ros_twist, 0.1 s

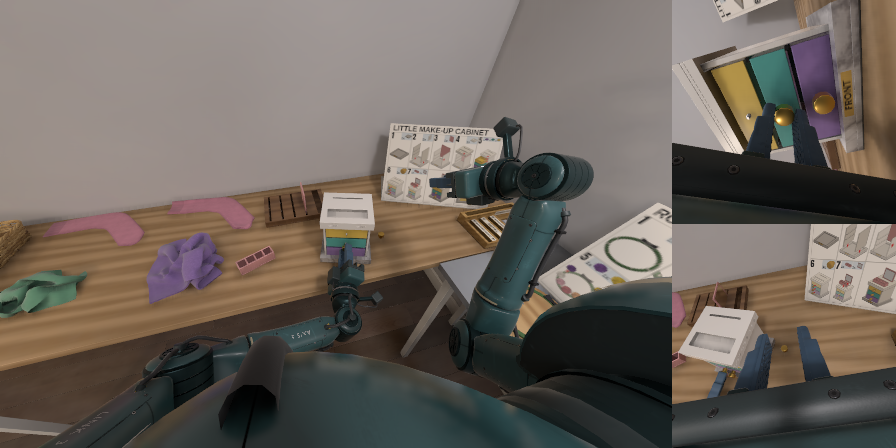R 464 -364 306, 84 7 -54, 8 -100 0, 29. L 500 -154 82, 96 -29 1, 15 47 -87, 20. Base. Head -15 44. Camera 109 -21 588, 70 -19 -69, -26 -97 0

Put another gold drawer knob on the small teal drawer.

right_twist: {linear: {x: 0.000, y: 0.000, z: 0.000}, angular: {x: 0.00, y: 0.00, z: 0.00}}
right_gripper: {position: 0.029}
left_twist: {linear: {x: 0.011, y: -0.004, z: 0.001}, angular: {x: 0.00, y: 0.00, z: 0.00}}
left_gripper: {position: 0.000}
cmd_vel: {linear: {x: 0.000, y: 0.000}, angular: {z: 0.00}}
head: {pan: 0.00, tilt: 0.00}
